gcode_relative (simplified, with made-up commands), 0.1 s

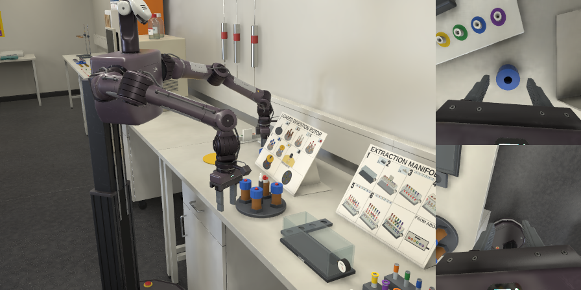R 556 -304 171, 0 0 -100, -37 -93 0, 53. L 442 641 46, 0 0 -100, 36 -93 0, 72. Base. Camera 981 -1512 810, -33 89 -32, 94 34 -2

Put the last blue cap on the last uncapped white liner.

T2 G91 G1 X-0.1 Y0.0 Z-6.9 A-0.1 B-0.2 C0.0 S71.9
